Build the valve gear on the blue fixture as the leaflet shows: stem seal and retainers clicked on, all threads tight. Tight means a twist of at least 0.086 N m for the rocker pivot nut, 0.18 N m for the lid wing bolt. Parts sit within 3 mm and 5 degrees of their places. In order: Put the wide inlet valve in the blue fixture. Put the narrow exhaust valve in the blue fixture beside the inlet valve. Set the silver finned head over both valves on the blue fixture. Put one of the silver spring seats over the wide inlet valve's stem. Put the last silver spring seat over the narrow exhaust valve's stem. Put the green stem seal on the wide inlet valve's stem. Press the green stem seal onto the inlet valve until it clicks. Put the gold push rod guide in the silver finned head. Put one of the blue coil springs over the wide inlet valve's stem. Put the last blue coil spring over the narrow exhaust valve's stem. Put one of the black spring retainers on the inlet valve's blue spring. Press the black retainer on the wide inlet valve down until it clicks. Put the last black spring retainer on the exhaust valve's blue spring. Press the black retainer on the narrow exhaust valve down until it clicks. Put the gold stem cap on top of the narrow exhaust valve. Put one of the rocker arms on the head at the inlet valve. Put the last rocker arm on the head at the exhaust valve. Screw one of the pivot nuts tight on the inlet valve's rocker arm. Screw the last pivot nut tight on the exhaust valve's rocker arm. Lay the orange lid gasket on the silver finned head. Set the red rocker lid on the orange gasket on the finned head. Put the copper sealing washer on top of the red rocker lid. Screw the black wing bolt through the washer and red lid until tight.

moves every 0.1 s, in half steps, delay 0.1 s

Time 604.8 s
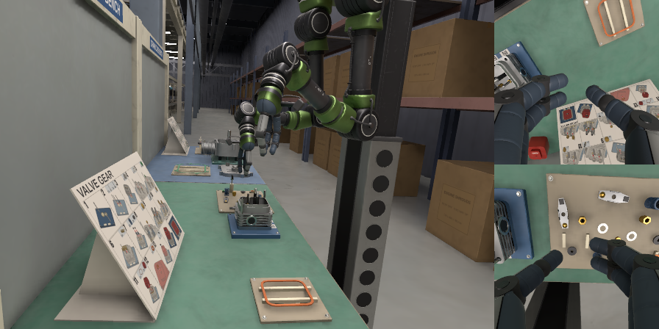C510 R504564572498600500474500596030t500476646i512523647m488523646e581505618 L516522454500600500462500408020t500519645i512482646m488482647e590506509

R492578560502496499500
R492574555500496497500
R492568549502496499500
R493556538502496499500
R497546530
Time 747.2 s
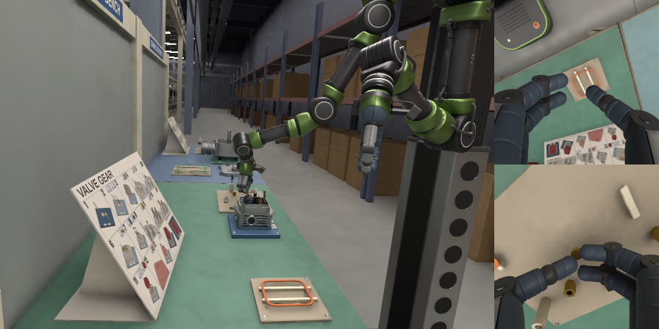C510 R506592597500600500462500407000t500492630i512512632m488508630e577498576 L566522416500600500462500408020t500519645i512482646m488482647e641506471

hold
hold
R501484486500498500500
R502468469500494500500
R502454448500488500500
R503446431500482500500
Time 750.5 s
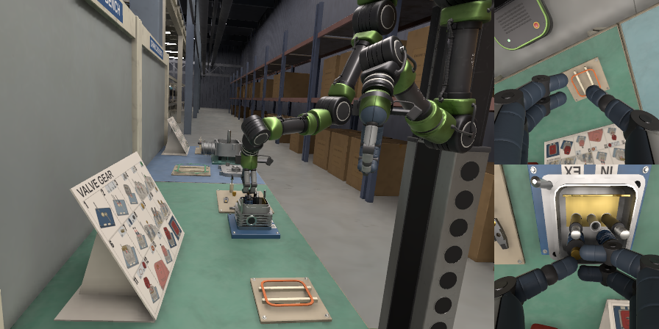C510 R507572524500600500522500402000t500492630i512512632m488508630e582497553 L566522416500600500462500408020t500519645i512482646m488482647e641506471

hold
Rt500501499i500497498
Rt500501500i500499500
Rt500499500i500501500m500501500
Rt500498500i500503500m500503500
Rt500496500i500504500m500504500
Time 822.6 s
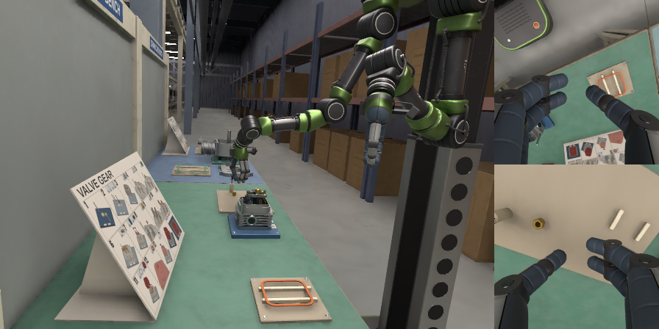C510 R498576592502600500566498424022t500480646i512519647m488519647e591498593 L578522441500600500461500408020t500519645i512482646m488482647e652506495

R480532571500410506500
R482528555500430506500
R491520535500458506500
R495508518
hold
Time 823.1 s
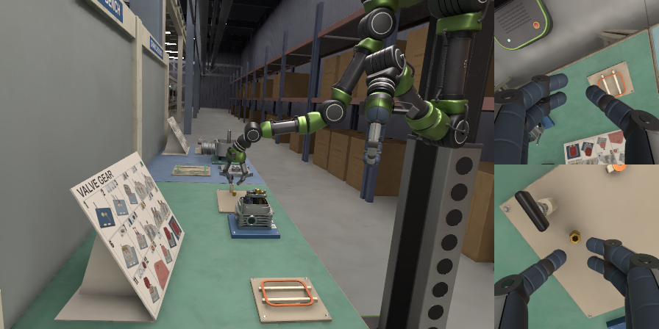C510 R494582605501600500597499475022t500480646i512519647m488519647e593499599 L578522441500600500462500408020t500519645i512482646m488482647e652506495

hold
hold
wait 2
R502500499
R502500496
hold
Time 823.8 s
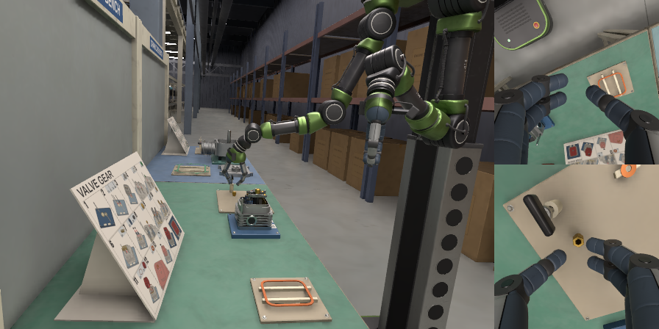C510 R493583606500600500598500478022t500480646i512519647m488519647e593499600 L578522441500600500461500408020t500519645i512482646m488482647e652506495

hold
hold
hold
R501518502500496500500
R501536502
R501550502500496500500
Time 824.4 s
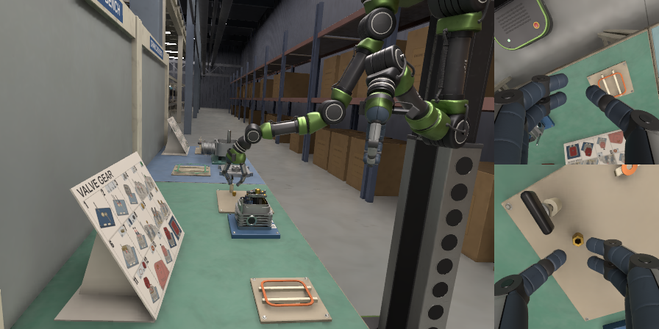C510 R493584606500600500598500479022t500480646i512519647m488519647e593499600 L578522441500600500461500408020t500519645i512482646m488482647e652506495

R503550500
R503542500
R503530500
R502516499
hold
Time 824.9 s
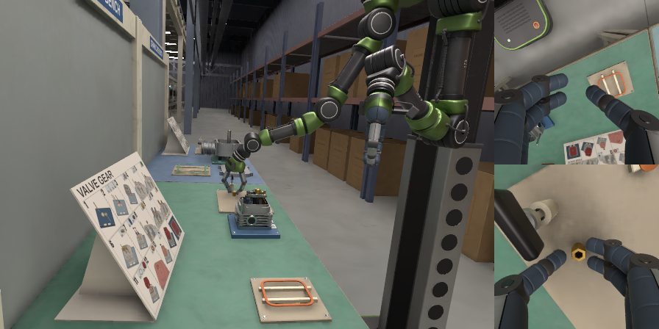C510 R493593606500600500598500480022t500480646i512519647m488519647e588497600 L578522441500600500461500408020t500519645i512482646m488482647e652506495

hold
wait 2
Rt500506500i500493500m500494500
hold
Rt500506499i500493499m500494499
Rt500506499i500493499m500494499
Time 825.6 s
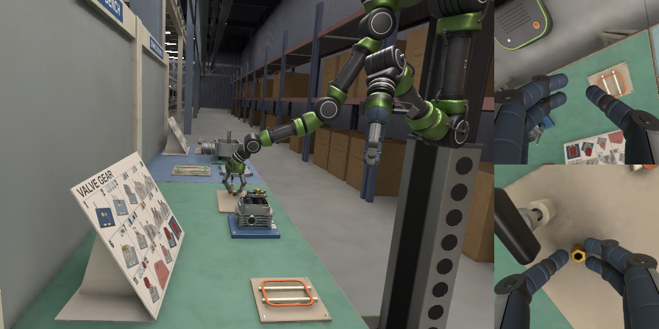C510 R493594606500600500598500480014t500484646i512515647m488515647e587497600 L578522441500600500461500408020t500519645i512482646m488482647e652506495

Rt500506500i500494500m500494500
Rt500499500i500499500
Rt500499499m500494499
Rt500500499m500493499
Rt500507499i500495499m500498499
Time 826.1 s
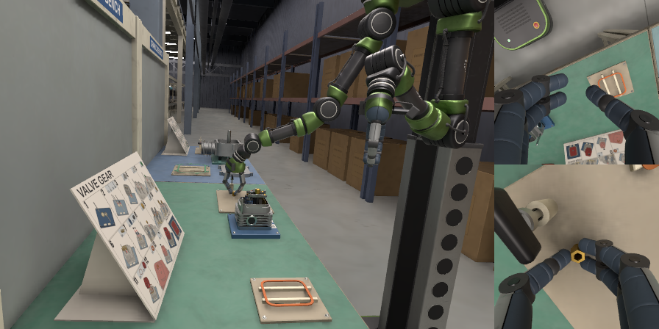C510 R493594606500600500598500480008t500485646i512511647m488510647e587497600 L578522441500600500461500408020t500519645i512482646m488482647e652506495

Rt500508498
Ri500495499
Rt500505498i500495498m500497498
R501494502m500496498
R501486502
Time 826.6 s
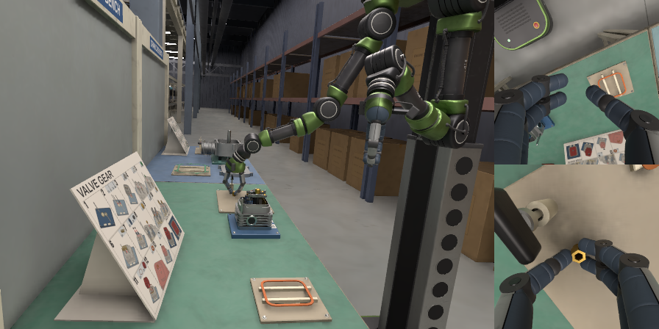C510 R493594606500600500598500480006t500487646i512511648m488511647e587497600 L578522441500600500461500408020t500519645i512482646m488482647e652506495

R501472502
R503458500
R503458500
R502470499
R503486500
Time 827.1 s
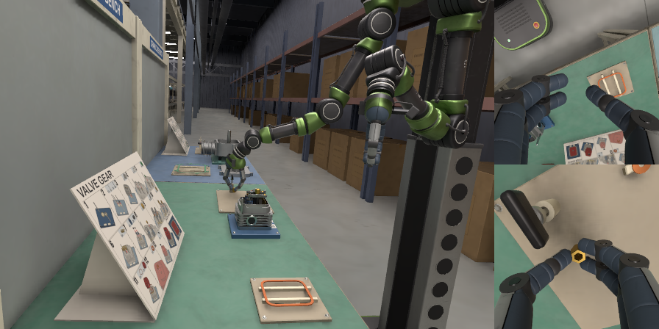C510 R493589606500600500598500480006t500487646i512510647m488510647e590498600 L578522441500600500461500408020t500519645i512482646m488482647e652506495

hold
hold
hold
R506480479500496500500
R513462454500490500500
